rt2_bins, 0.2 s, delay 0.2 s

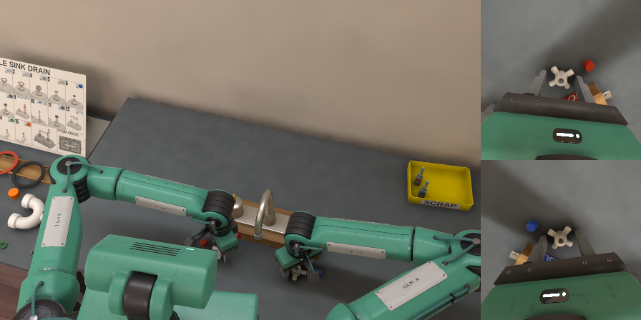R 385 -246 16, 1 0 -100, -53 85 0, 59. L 431 -40 18, 0 1 -100, 83 55 1, 59. Base. Camera -222 -188 1260, 61 8 -79, 9 -100 -3

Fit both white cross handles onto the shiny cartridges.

0 128 127 128 128 128 128 212 128 128 128 128 128 128 212 128 128 128
